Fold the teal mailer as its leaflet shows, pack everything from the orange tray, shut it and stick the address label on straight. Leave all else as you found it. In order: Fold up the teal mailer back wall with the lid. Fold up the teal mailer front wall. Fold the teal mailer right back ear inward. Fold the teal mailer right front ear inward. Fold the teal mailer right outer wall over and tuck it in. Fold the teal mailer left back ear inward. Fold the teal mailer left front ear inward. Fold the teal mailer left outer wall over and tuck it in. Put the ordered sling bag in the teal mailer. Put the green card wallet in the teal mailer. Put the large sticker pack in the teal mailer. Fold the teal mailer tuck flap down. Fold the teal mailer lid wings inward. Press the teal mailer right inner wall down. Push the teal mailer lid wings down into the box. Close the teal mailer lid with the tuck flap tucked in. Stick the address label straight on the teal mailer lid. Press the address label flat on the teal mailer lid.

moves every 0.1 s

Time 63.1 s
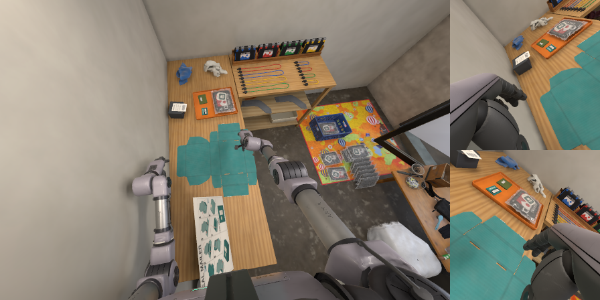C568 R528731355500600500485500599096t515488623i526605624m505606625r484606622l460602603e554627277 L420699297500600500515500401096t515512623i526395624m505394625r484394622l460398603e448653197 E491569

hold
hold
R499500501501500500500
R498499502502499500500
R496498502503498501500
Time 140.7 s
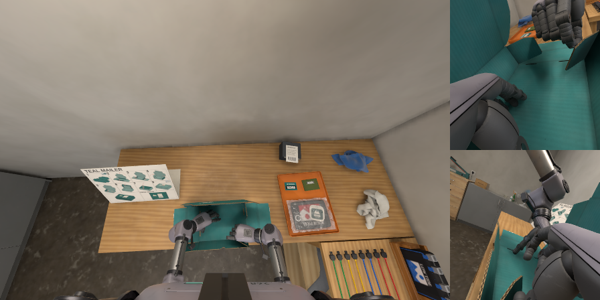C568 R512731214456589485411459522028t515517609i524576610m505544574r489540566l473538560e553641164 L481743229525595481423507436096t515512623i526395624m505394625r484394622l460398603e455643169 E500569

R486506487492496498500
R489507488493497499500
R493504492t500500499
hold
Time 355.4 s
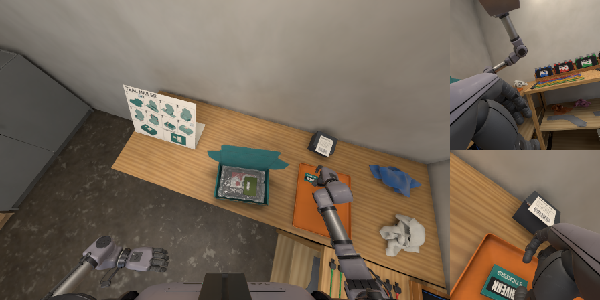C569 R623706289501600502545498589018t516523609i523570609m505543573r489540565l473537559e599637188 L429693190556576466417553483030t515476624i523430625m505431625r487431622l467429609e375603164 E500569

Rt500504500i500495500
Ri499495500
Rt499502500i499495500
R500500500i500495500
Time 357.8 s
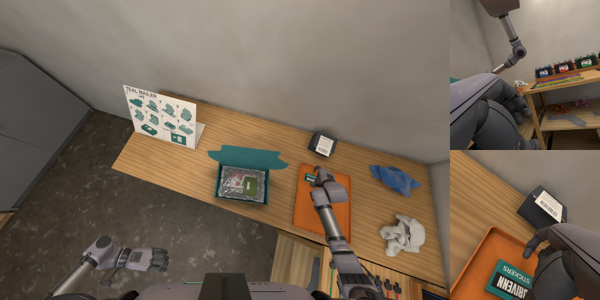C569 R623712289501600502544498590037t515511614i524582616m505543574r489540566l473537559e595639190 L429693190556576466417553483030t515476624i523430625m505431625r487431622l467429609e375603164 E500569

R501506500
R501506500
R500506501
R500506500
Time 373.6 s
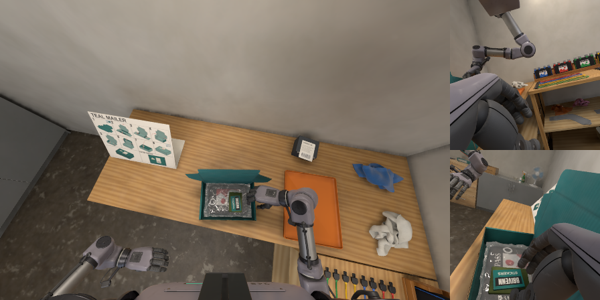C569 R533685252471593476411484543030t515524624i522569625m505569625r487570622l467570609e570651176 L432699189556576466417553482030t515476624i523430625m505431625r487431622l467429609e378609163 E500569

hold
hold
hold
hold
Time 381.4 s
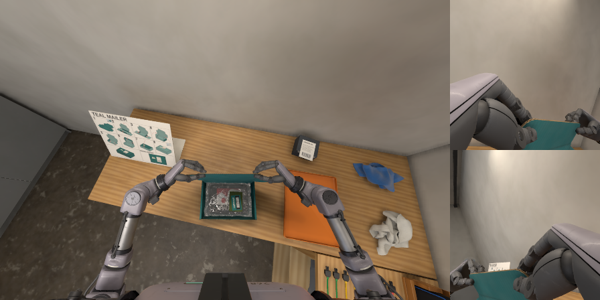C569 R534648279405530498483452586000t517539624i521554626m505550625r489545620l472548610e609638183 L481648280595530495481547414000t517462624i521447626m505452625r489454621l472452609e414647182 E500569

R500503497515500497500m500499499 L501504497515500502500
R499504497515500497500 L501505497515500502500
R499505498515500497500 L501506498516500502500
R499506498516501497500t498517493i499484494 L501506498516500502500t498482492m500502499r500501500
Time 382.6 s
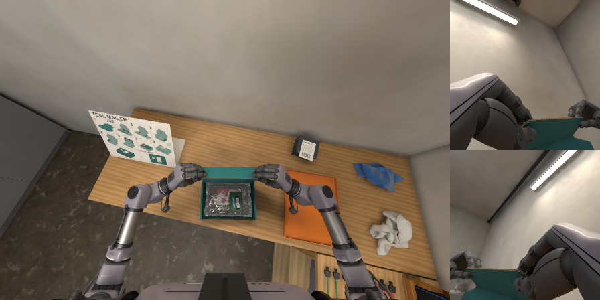C569 R534653278408531524480410538000t516540624i521554626m505551625r489547621l472548610e604642185 L481653279592531522478590462000t516461624i521447626m505450625r489454621l472452609e414648184 E500569

R499509500515502498500 L501510499515499502500
R499509500515501497500 L501510499515499502500
R499510499515501497500 L501511500515498501500
R499510500515502498500t499519492i499487494r500498499 L501511500515498501500
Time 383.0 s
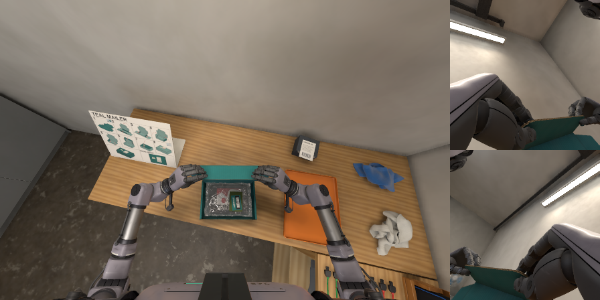C569 R534657278410527533478404518000t515539624i521553626m505551625r489548621l472548610e600644186 L481657279591527531478596483000t515461624i521447626m505450625r489453621l472452609e417649186 E500569

R499511500515502499500 L501512500515498502500i499516493
R499511500515502498500 L501512501515498502500
R500510501514502498500 L501511501513498501500
R500508500511502499500 L500509500510498501500
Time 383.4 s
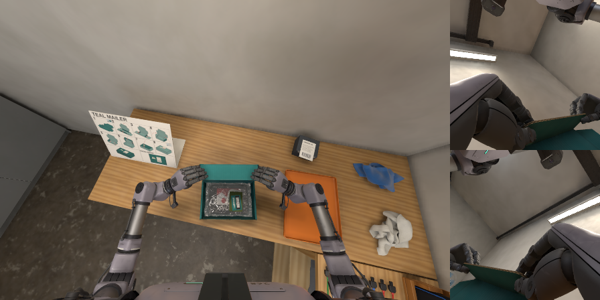C569 R534661279411520542476403496000t514539624i521553625m505552625r489549621l472548610e596647189 L481661279590520539476597504000t515462624i521448626m505449625r489452621l472452609e420651189 E500569

R500505500506501499500t501519492i499488495r500496498 L500507500507499501500i499515494
R500503500502500499500
R500501500
hold
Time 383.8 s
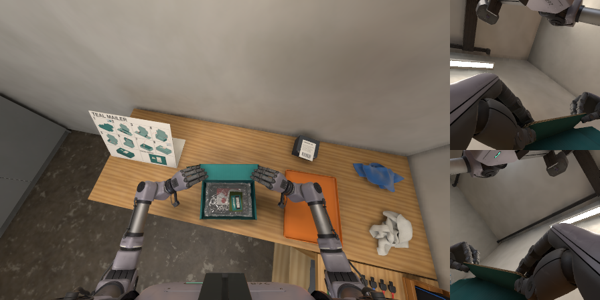C569 R534662279412518544476403491000t514539624i521552625m505552625r489549621l472548610e594648190 L481662280589518541476597510000t515462624i521448626m505449625r489452622l472452609e421651190 E500569

hold
R500499499496500500500t501510497i500494498m500499500r500497499 L500500498496500500500t500490496i499507497m500502499r500503499
R499496499492499500500t500501500i500501500m500499500r500499500 L499498497491500500500t500499500i500501500m500501500r500501500
R499494498488498501500t500499500m500501500r500501500l500501500 L499495496487500500500t500501500i500499500m500499500r500499500l500499500
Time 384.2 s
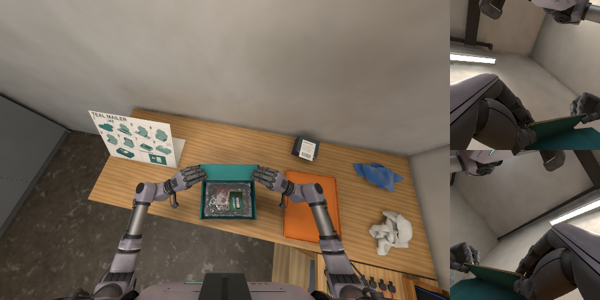C569 R534661279411521541476403498001t514537625i521553625m505552625r489549622l472548610e595647189 L481661279589521540476597502001t514464625i521447626m505448626r489451622l472452609e420651189 E500569

R499492498485497501500i500501500 L499493496483501500500i500499500
R499491498483498501500t500500499i500501500m500502500r500502500l500502500 L500492496481502499500i500496501m500499500r500499499l500498500
R499491497482498501500t500500499i500502500m500502500l500502500 L500492496481502499500t500500499i500497500m500499500l500498500
R500491496482498502500t500496500i500505500m500505500r500505500l499504500 L500491496482502499500t500504500i501493500m500494500r500496499l499496500
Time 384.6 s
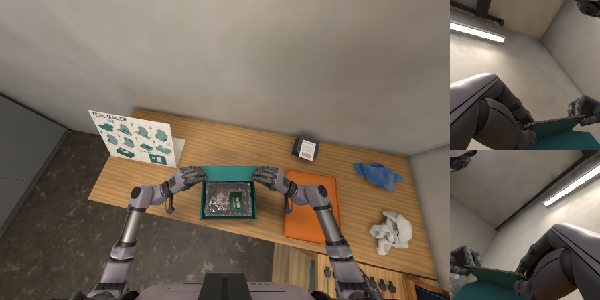C569 R533658277409529531477405522004t514536624i521555625m505554625r489552622l471550610e600644186 L481658277590530531477595477003t515464624i521446627m505446626r489448622l471450609e416648184 E500569

R500491497482498502500t500491500i501510500m500510500r499511500l497514501 L500491497481502499500t500508500i501487498m500487500r499485501l497486501
R500491497482498502500t500489500i501512500m500512500r499514500l497516501 L500492497481502498500t500510500i502484496m500486499r499484500l497485500
R500492496482498502500t500491500i501511500m500511500r499508499l497515500 L500492496482502498500t501510500i502482496m500489499r499491499l497484500
R500493496483499502500t501496500i501506500r499508500l498507499 L500492495482502498500i501494500m500495499r499494499l498491499
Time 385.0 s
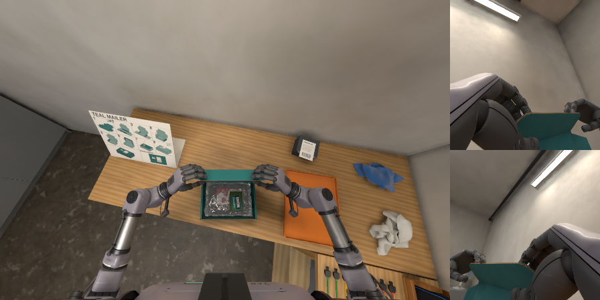C569 R533654275408534519478414547029t514524624i522568625m505568625r488564621l468568610e605641183 L481654275592534519478585453032t515476624i523427623m505431625r488434621l468432610e412646180 E500569

R504493496484499502500l499504499 L496493496483501498500t500502500i500501502m500499500
R520496497489499501500 L478497498489501498500t500499500
R534498499493499501500 L461500500494501499500i500503501
R530497504491500501500 L463504505491502499500
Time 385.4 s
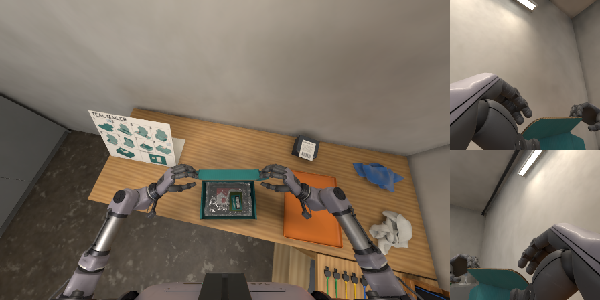C569 R543652274407535512479423560030t515524624i522570625m505570625r487569622l467570609e617631184 L470653274593535511478577439030t515476624i523430625m505431625r487430621l467430609e398637181 E500569

R519497507486501501500 L474508508485504498500
R515501507483501502500 L483510510482505497500
R515505507482500503500 L484510511482505497500
R517510507482500503500 L483510511482505498500
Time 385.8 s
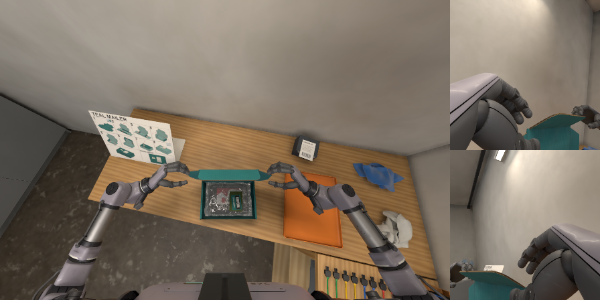C569 R550653277406534504481440578030t515524624i523570625m505570625r487569622l467570609e624624187 L462657278595532495476559423030t515476624i522431626m505431625r487430621l467430609e392635187 E500569

R519514506482500503500 L484510512482505498500
R520518505482500504500 L486511512482505498500
R519520504482500504500 L488512511483506498500
R516522503482499504500 L490514510483506499500
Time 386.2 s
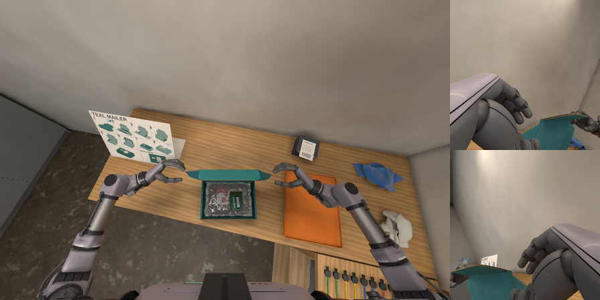C569 R558661278404528495484463591030t515524624i522570625m505570625r487569622l467570609e625624188 L456662282594525479471538412030t515476624i522431626m505431625r487430621l467430609e393637194 E500569

R514523503483499505500 L492517509482506499500
R508522502483500506500 L494519507483505499500
R504521501484500506500 L496520504484505499500
R500517500487499504500 L498518503487505499500
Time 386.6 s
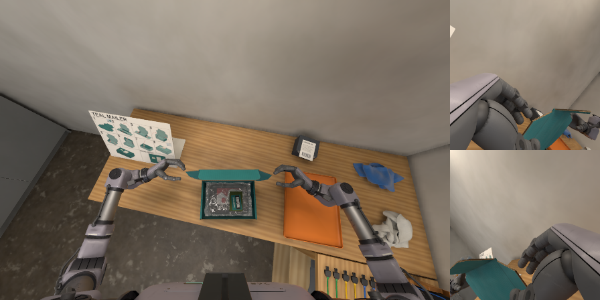C569 R561670279402517488486485598030t515524624i522570625m505570625r487569622l467570609e619630189 L453670284593516466464516408030t515476624i522431626m505431625r487430621l467430609e399642201 E500569

R498512500491499503500 L500513502490504500500
R498506500 L500507501
hold
L500500500500500500500
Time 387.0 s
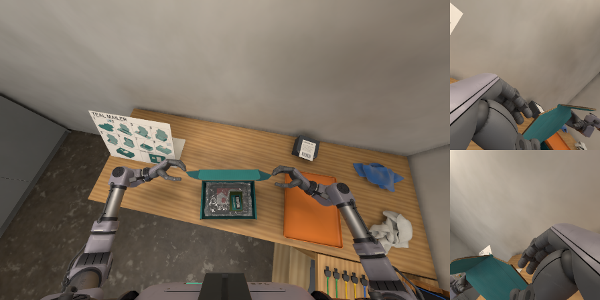C569 R561672279402515487485490598030t515524624i522570625m505570625r487569622l467570609e616633190 L453672284592514463461510408030t515476624i522431626m505431625r487430621l467430609e402644204 E500569

hold
R499500501499500500500 L501500500
R495500502 L505500501
R490500505499501500500 L510500502499499500500
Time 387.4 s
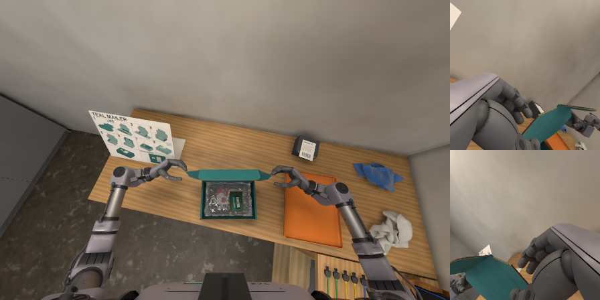C569 R559672280402514487485491598030t515524624i522570625m505570625r487569622l467570609e616634190 L455672285592514463462510408030t515476624i522431626m505431625r487430621l467430609e402644204 E500569

R487499507498501500500 L514500503498499500500
R486499507498501500500 L514500503498500500500
R487500507 L513500503498500500500
R488500506499501500500 L512500502
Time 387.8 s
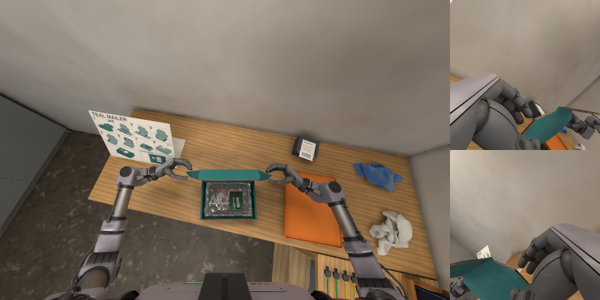C569 R553672283402514488486493599030t515524624i522570625m505570625r487569622l467570609e611638190 L461672286592513463462507408030t515476624i522431626m505431625r487430621l467430609e407647204 E500569

R492500503 L507500501499499500500
hold
R500500500
hold
Rt500501500i500499500m500498500r500498500l500498500 Lt500499500i500502500m500501500r500501500l500502500
Rt500504500i500496500m500495500r500495500l501495500 Lt500496500i499505500m500504500r500504500l501505500
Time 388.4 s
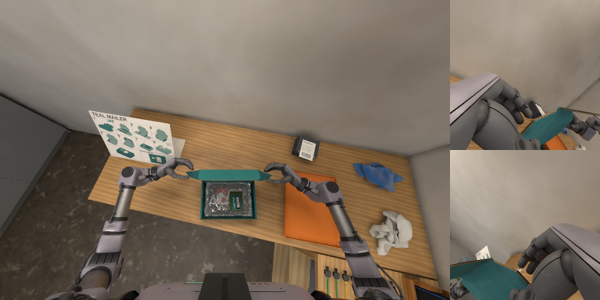C569 R552672283402514488487494599030t515524624i522569625m505569625r487569622l467570609e609639190 L462672286592513464463506407029t515475624i522431626m505431625r487430621l467430609e408647203 E500569

Li499506500m500504500
Rt500504500i500496500m500495500r500495500l501495500 Lt500496500i499506500m500504500r500504500l501504500
Rt500503500i500496500m500495500r500495500l501495500 Lt500496500i499506500m500504500r500504500l501504500
Rt500503500i500496500m500495500r500495500l501495500 Li499506500m500504500r500504500l501504500
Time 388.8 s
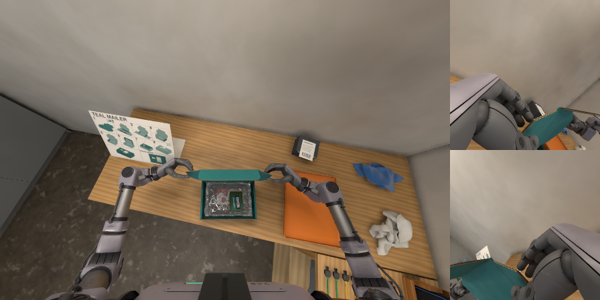C569 R552672283402514488487494599019t515529624i522564625m505562625r488562622l469563609e609639190 L462672286592512464463506407018t515470624i522439626m505436625r488436621l468436609e408647203 E500569

Rt500503500i500496500m500495500r500495500l501495500 Lt500497500i499506499m500505500r500504500l501504500
Rt500503500i500495500m500495500r500495500l501494500 Lt500496500i499506499m500505500r500504500l501504500
Rt500503500i500495500m500495500r500495500l501494500 Li499505500m500505500r500504500l501504500
Rt500504500i500495500m500495500r500495500l501494500 Lt500496500i500504500m500505500r500504500l501504500
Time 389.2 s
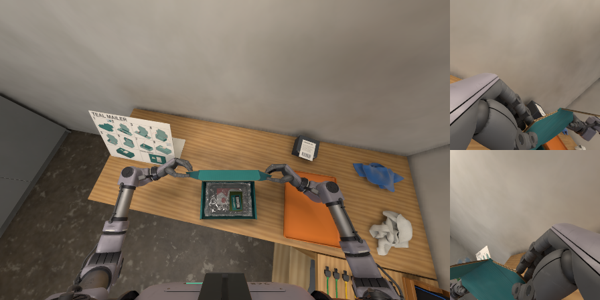C569 R552672283402514488487494599010t515532624i521558625m505556625r488556622l470556610e609639190 L462672286592512464463506407007t515466624i521446625m505443625r488441621l470441609e408647203 E500569

Rt500504500i500495500m500495500r500495500 Lt500496500i500504500m500505500r500504500l501504500
Rt499504500i500495500m500496500 Lt500501500i500501500m500505500r500504500l501504500
Rt499500500m500499500l500499500 Lt500498499i500502499m500499500r501505500l501505500
Rt500504499i500499499m500500499r500497500l501497500 L501500500t500493498i500504498m500499499r501507500l501505500
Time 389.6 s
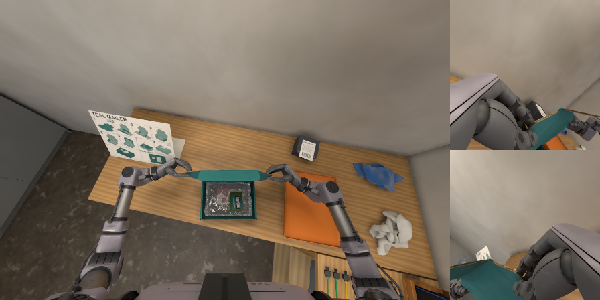C569 R552672283402514488487494599003t515535624i521554626m505552626r489551622l471552610e610639190 L462672286592512464463506407003t515466624i521447626m505448625r489446621l471447609e408647203 E500569

Rt501508497i500497498m500499498 Lt501488497i500506498m500500499
Rt501511496i500496497m500498498 Lt501488497
Ri500495498 Li499508497m500502499r500502500l500501500
Rm500497499r500499500 Li499510497r500502500l500502500
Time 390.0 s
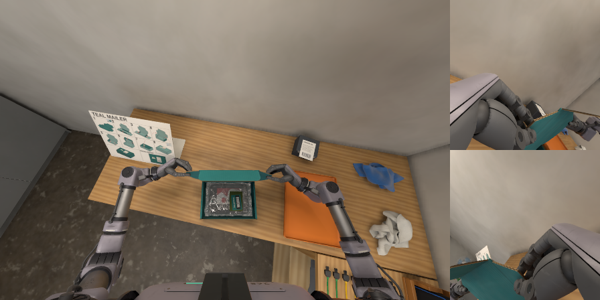C569 R552672283402514488487494599000t515538623i521554625m505552624r489549622l471550610e609639190 L462672286592512464463506407000t515462624i521447626m505447624r489451622l471450609e408647203 E500569

Rt501508498 Lm500502500
Ri500494498
Rr500498499
hold
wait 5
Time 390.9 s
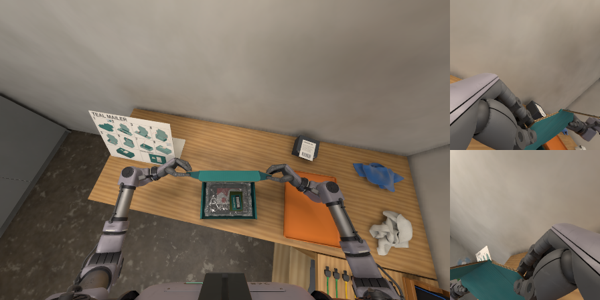C569 R552672283402514488487494599000t515537624i521553625m505551624r489548622l471550610e610639190 L462672286592512464463506407000t515463624i521448626m505449624r489452622l472452609e408647203 E500569

R500500499500503500500t502510497i500496499r500498499l500499500 L500500498500497500500
R499500497500506499500 L500500495500493501500
R499500494500508499500 L500500491500488501500
R498499493499510499500 L500500490500485501500
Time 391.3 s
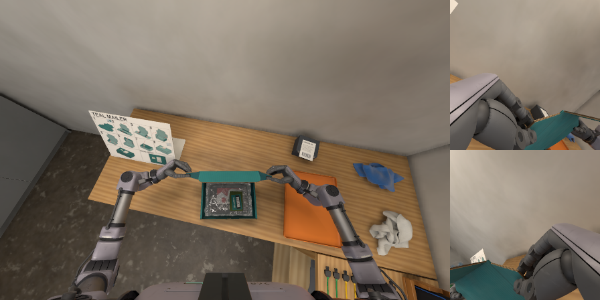C569 R552672282401515495494494600000t515537624i521553625m505551624r489548622l472549610e611637186 L462672285595513473472506404000t515463624i521448626m505449624r489452622l472452609e406646197 E500569

R498499493499512500500 L501500489500484501500
R497499493500512500500 L502500489500483501500
R497500493500512499500 L504500490500483501500
R496499493500512499500 L505499490500483501500
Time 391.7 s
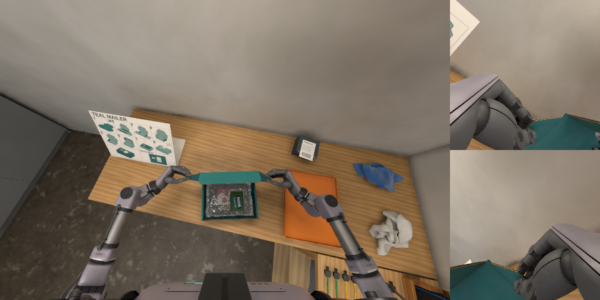C569 R552672280402516513512494599000t515537624i521553625m505551624r489548622l472549610e611634178 L462672282599515497496505400000t515463624i521449626m505449624r489452622l472452609e403641183 E500569

R495499493500512500500 L505499490501483501500i499507497r500503499
R495499493500511500500 L506500489501483501500
R494499494500510499500 L507499490500483501500
R494499494500507499500 L509499490500485500500
